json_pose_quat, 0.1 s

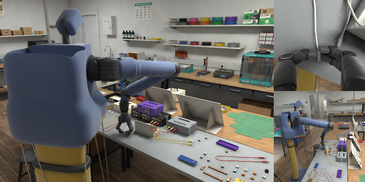R 492 -211 10, 0 0 -100, -7 -100 0, 3, tips 0 -15 158, 15 6 160, -15 15 160. Base. Camera -1071 -642 890, 93 19 -30, 20 -98 -1
{"arm": {"position": [0.492, -0.211, 0.010], "rotation": [0.000, 0.999, -0.033, 0.000], "gripper": 0.003, "thumb": [0.000, -0.015, 0.158], "index": [0.015, 0.006, 0.160], "middle": [-0.015, 0.015, 0.160]}, "base": [0.000, 0.000, 0.000]}

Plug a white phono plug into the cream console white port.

{"arm": {"position": [0.491, -0.210, 0.020], "rotation": [0.001, 0.999, -0.032, -0.001], "gripper": 0.000, "thumb": [0.000, -0.014, 0.158], "index": [0.015, 0.005, 0.159], "middle": [-0.015, 0.013, 0.159]}}
